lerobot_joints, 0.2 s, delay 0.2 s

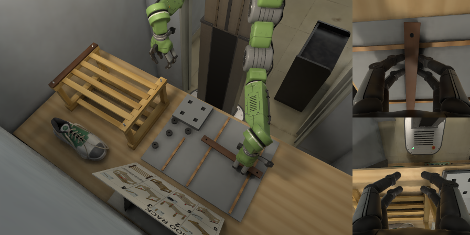R joints -17 -56 38 127 125 141 52, 221 -155 145, 0 0 -100, 0 100 0, 42, tips 18 -29 147, 18 29 147, -18 29 147, -18 -28 147. L joints 27 -17 47 62 143 112 -67, 410 369 27, 0 0 -100, 100 -6 0, 25, tips 18 21 146, 18 -21 147, -18 -20 146, -18 21 146. Torso joints 829. Base. Camera 822 372 1024, -38 -31 -87, -57 82 -4
{"right_j1.pos": -16.6, "right_j2.pos": -55.6, "right_j3.pos": 38.4, "right_j4.pos": 126.6, "right_j5.pos": 125.5, "right_j6.pos": 140.8, "right_j7.pos": 52.0, "right_grip.pos": 33, "right_thumb_x.pos": 18.4, "right_thumb_y.pos": -29.1, "right_thumb_z.pos": 147.0, "right_index_x.pos": 18.4, "right_index_y.pos": 28.8, "right_index_z.pos": 146.6, "right_middle_x.pos": -18.4, "right_middle_y.pos": 28.8, "right_middle_z.pos": 146.8, "right_ring_x.pos": -18.4, "right_ring_y.pos": -28.5, "right_ring_z.pos": 146.7, "left_j1.pos": 27.2, "left_j2.pos": -17.2, "left_j3.pos": 47.1, "left_j4.pos": 61.5, "left_j5.pos": 143.3, "left_j6.pos": 111.6, "left_j7.pos": -67.1, "left_grip.pos": 20, "left_thumb_x.pos": 18.4, "left_thumb_y.pos": 20.7, "left_thumb_z.pos": 146.3, "left_index_x.pos": 18.4, "left_index_y.pos": -20.6, "left_index_z.pos": 146.7, "left_middle_x.pos": -18.4, "left_middle_y.pos": -20.4, "left_middle_z.pos": 146.4, "left_ring_x.pos": -18.4, "left_ring_y.pos": 21.0, "left_ring_z.pos": 146.5, "t1.pos": 828.9, "forward.pos": 0.0, "left.pos": 0.0, "turn_left.pos": 0.0}

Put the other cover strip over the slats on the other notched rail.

{"right_j1.pos": -16.5, "right_j2.pos": -55.6, "right_j3.pos": 38.4, "right_j4.pos": 126.6, "right_j5.pos": 125.5, "right_j6.pos": 140.7, "right_j7.pos": 52.0, "right_grip.pos": 33, "right_thumb_x.pos": 18.4, "right_thumb_y.pos": -29.1, "right_thumb_z.pos": 147.1, "right_index_x.pos": 18.4, "right_index_y.pos": 29.6, "right_index_z.pos": 146.6, "right_middle_x.pos": -18.4, "right_middle_y.pos": 28.6, "right_middle_z.pos": 146.9, "right_ring_x.pos": -18.4, "right_ring_y.pos": -28.1, "right_ring_z.pos": 146.8, "left_j1.pos": 27.2, "left_j2.pos": -17.6, "left_j3.pos": 48.0, "left_j4.pos": 61.9, "left_j5.pos": 142.7, "left_j6.pos": 112.8, "left_j7.pos": -67.8, "left_grip.pos": 6, "left_thumb_x.pos": 18.4, "left_thumb_y.pos": -0.8, "left_thumb_z.pos": 137.1, "left_index_x.pos": 18.4, "left_index_y.pos": 10.1, "left_index_z.pos": 131.6, "left_middle_x.pos": -18.4, "left_middle_y.pos": 10.2, "left_middle_z.pos": 132.0, "left_ring_x.pos": -18.4, "left_ring_y.pos": -9.5, "left_ring_z.pos": 132.2, "t1.pos": 829.0, "forward.pos": 0.0, "left.pos": 0.1, "turn_left.pos": 0.0}
